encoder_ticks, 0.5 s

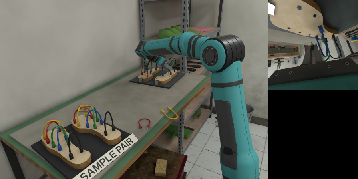R joints 26 12 90 -49 90 106, 603 -447 98, -46 -62 -64, 81 -59 0, 10. Camera 47 670 490, 56 -73 -39, -81 -58 -6
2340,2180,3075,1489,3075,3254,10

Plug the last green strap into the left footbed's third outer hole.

2339,2181,3081,1491,3070,3260,0
